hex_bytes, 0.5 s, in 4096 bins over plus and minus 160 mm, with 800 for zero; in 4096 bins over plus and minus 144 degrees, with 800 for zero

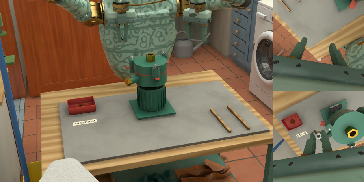R -78 510 1510, -1 100 1, 100 1 7, 16. L 239 541 1581, 0 100 1, -81 -1 58, 60. Base. Camera 836, -2 45 89, 100 4 0

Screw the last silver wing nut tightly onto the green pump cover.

70B97C92F7FD7FB72BFFF80080080080080080074D800800800
